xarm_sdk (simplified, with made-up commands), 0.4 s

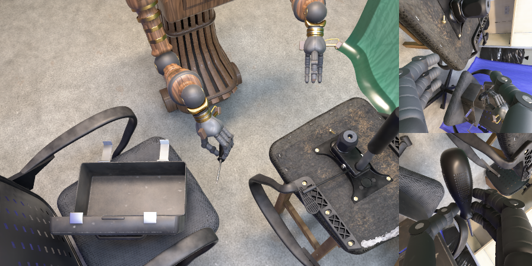R 683 -187 743, 60 15 -79, 48 73 50, 17, tips 0 -19 144, 23 18 146, 0 16 146, -23 17 146. L 576 233 787, 77 -38 -51, 36 -39 85, 79, tips 0 49 145, 23 -48 146, 0 -48 147, -23 -48 147. Camera 1211 -433 2043, -43 14 -89, 40 91 -5
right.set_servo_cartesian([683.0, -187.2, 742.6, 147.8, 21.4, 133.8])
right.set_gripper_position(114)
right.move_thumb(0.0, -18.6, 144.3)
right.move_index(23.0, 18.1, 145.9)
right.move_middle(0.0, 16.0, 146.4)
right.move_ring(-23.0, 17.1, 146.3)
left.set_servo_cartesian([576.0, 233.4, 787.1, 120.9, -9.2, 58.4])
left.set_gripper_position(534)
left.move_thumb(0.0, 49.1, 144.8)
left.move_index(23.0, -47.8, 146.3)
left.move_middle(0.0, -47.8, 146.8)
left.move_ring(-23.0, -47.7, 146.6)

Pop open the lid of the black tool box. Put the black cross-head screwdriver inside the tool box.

right.set_servo_cartesian([671.7, -295.2, 731.1, 156.6, 15.3, 115.4])
right.set_gripper_position(12)
right.move_thumb(0.0, -7.5, 140.2)
right.move_index(23.0, 10.3, 143.1)
right.move_middle(0.0, 11.9, 145.3)
right.move_ring(-23.0, 12.8, 145.1)
left.set_servo_cartesian([576.5, 233.3, 787.1, 120.9, -9.2, 58.3])
left.set_gripper_position(539)
left.move_thumb(0.0, 49.6, 144.8)
